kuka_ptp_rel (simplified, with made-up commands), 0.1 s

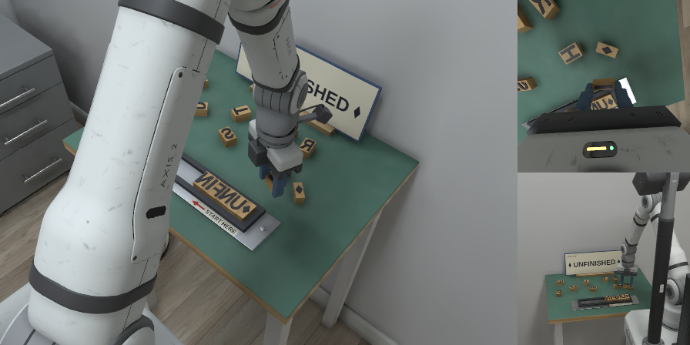R joints -15 34 119 -1 27 36, 502 118 66, 1 0 -100, -35 -94 0, 39. Torso joints 569. Camera 36 -217 745, 52 41 -75, 66 -75 5

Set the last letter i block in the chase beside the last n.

PTP_REL {A1 -2.59, A2 -0.05, A3 0.11, A4 0.31, A5 0.04, A6 11.31}
GRIP(29.8)
